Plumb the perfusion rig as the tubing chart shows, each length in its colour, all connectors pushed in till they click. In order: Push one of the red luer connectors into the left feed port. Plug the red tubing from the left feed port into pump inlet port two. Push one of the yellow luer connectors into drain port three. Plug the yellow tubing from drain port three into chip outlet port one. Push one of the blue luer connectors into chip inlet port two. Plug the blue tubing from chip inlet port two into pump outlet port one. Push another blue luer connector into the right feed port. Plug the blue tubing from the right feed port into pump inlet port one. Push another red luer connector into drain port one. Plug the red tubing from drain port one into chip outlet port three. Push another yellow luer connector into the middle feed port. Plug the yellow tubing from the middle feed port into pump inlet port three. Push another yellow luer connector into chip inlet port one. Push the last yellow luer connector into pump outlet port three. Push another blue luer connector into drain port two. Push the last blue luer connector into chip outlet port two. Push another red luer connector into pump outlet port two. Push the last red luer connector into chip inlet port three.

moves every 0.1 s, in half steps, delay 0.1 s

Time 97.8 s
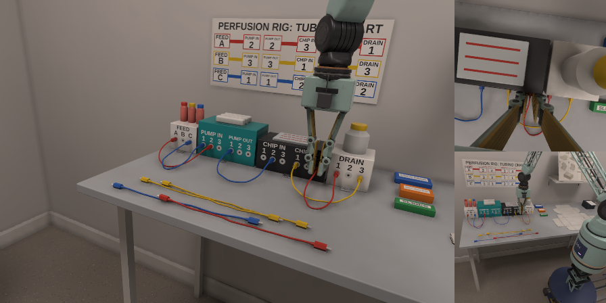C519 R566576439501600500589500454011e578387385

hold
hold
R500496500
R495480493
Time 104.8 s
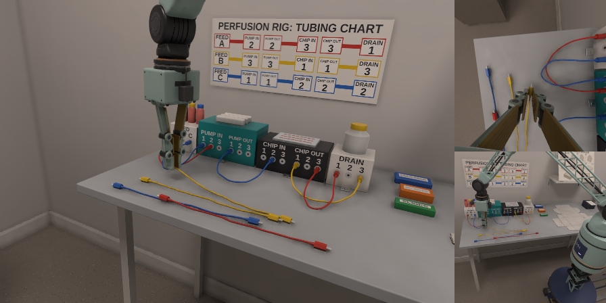C519 R467577438500600500564500576012e518407374

R487488579500572500500
R485486600498590500500
R486488598500590502500
R484484598504590501500
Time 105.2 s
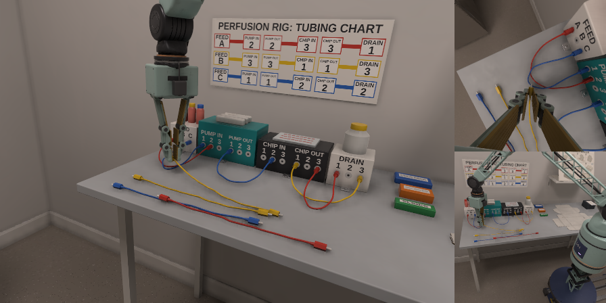C519 R465575451501600499590500544012e518414379

R485486600504588501500
R486488596504582501500
R487490590504576501500
R490498583504558501500
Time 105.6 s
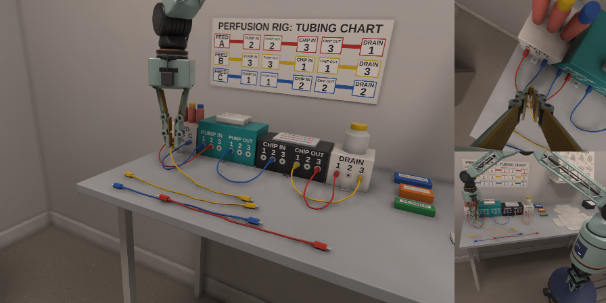C519 R462572470501600498599499483012e519426388

R494512574504536501500
R501524553502516502500
R505528530
R504522513
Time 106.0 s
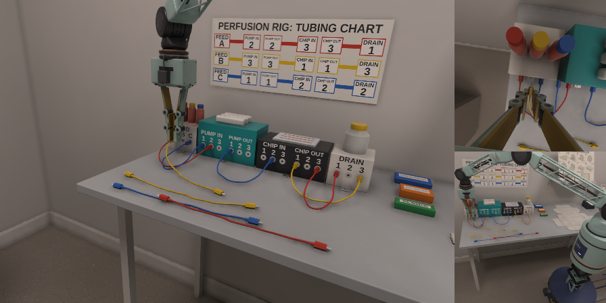C519 R461573485501600498589499455012e519441396

hold
R500500502502500500500
hold
R500500500
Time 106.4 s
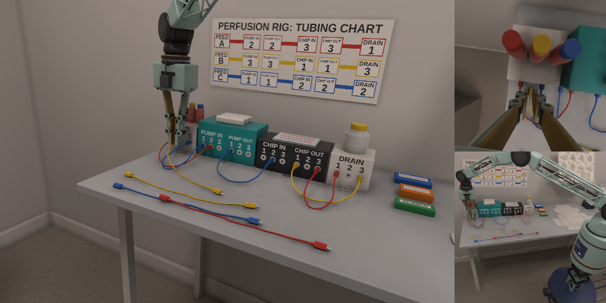C519 R461575487500600500589500455012e519442396

hold
R503500504
R506500511
R506500513
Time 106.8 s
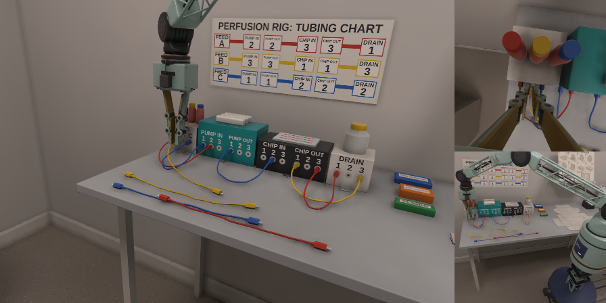C519 R461575487500600500589500455012e519442397

R506500513
R506502511
R506502511502500500500
R506500509
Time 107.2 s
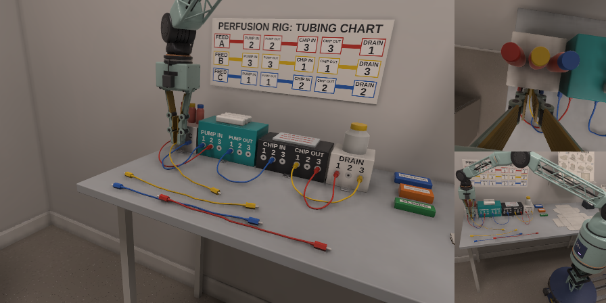C519 R463575490500600500589500455012e520444398

R506500511504500499500
R504500511
R504500510
R504500510504500497500
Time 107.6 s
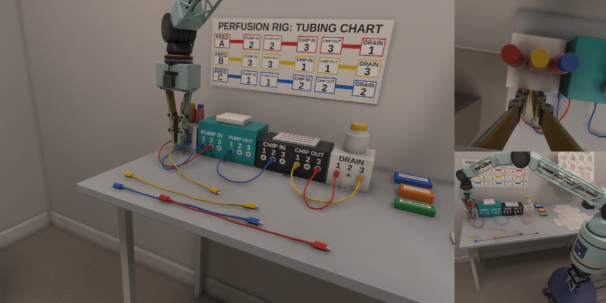C519 R463575490500600500589500455012e521445398

hold
hold
R507500515
R510500521504500499500
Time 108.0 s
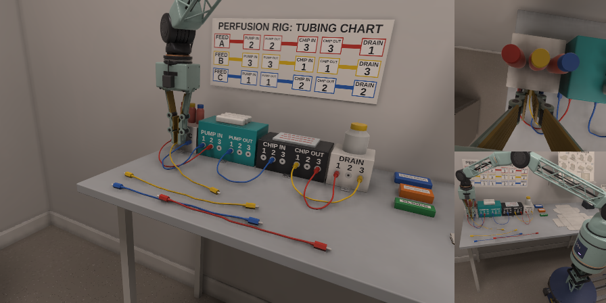C519 R463576490501600500589500455012e520445398

R512500524
R512500522506500499500
R510500521
hold
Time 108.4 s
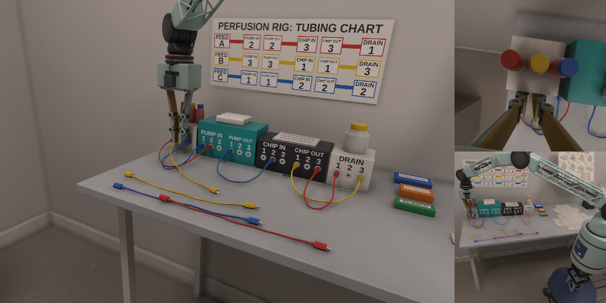C519 R463575492500600500589500455012e521446399

R504500511504500499500
R501498504502500500500
R500498500
R500498498500500500500
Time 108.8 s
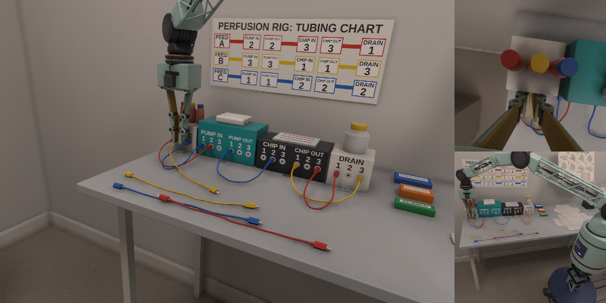C519 R463575492500600500589500455012e521446399

R502498498
hold
hold
R502498498500500500510
